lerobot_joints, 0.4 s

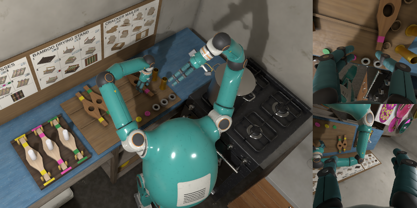R joints 169 53 -50 79 -37 93 154, 182 37 636, 0 66 -75, -64 58 51, 126, tips 0 -75 146, 12 74 147, -12 74 147. L joints 137 48 -98 96 -65 78 13, 484 39 152, -1 2 -100, 53 -85 -2, 50, tips 0 34 145, 12 -33 146, -12 -33 147. Torso joints 398. Base. Camera -487 497 1600, 48 -28 -83, -32 -94 13
{"right_j1.pos": 169.2, "right_j2.pos": 52.6, "right_j3.pos": -50.4, "right_j4.pos": 79.0, "right_j5.pos": -36.6, "right_j6.pos": 93.0, "right_j7.pos": 154.1, "right_grip.pos": 100, "right_thumb_x.pos": 0.0, "right_thumb_y.pos": -74.9, "right_thumb_z.pos": 145.6, "right_index_x.pos": 11.5, "right_index_y.pos": 73.7, "right_index_z.pos": 146.7, "right_middle_x.pos": -11.5, "right_middle_y.pos": 73.7, "right_middle_z.pos": 146.7, "left_j1.pos": 136.7, "left_j2.pos": 47.8, "left_j3.pos": -98.3, "left_j4.pos": 96.4, "left_j5.pos": -64.9, "left_j6.pos": 77.7, "left_j7.pos": 13.4, "left_grip.pos": 40, "left_thumb_x.pos": 0.0, "left_thumb_y.pos": 34.2, "left_thumb_z.pos": 145.2, "left_index_x.pos": 11.5, "left_index_y.pos": -32.7, "left_index_z.pos": 146.2, "left_middle_x.pos": -11.5, "left_middle_y.pos": -33.0, "left_middle_z.pos": 146.6, "t1.pos": 397.7, "forward.pos": 0.0, "left.pos": 0.0, "turn_left.pos": 0.0}

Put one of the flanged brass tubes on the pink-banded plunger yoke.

{"right_j1.pos": 169.0, "right_j2.pos": 52.7, "right_j3.pos": -50.4, "right_j4.pos": 79.2, "right_j5.pos": -36.6, "right_j6.pos": 92.8, "right_j7.pos": 154.1, "right_grip.pos": 100, "right_thumb_x.pos": 0.0, "right_thumb_y.pos": -74.9, "right_thumb_z.pos": 145.6, "right_index_x.pos": 11.5, "right_index_y.pos": 73.6, "right_index_z.pos": 146.8, "right_middle_x.pos": -11.5, "right_middle_y.pos": 73.6, "right_middle_z.pos": 146.8, "left_j1.pos": 136.8, "left_j2.pos": 29.2, "left_j3.pos": -98.0, "left_j4.pos": 73.4, "left_j5.pos": -61.6, "left_j6.pos": 79.8, "left_j7.pos": 24.7, "left_grip.pos": 40, "left_thumb_x.pos": 0.0, "left_thumb_y.pos": 34.5, "left_thumb_z.pos": 145.3, "left_index_x.pos": 11.5, "left_index_y.pos": -33.0, "left_index_z.pos": 146.2, "left_middle_x.pos": -11.5, "left_middle_y.pos": -33.3, "left_middle_z.pos": 146.6, "t1.pos": 398.4, "forward.pos": 0.0, "left.pos": -0.1, "turn_left.pos": 0.0}
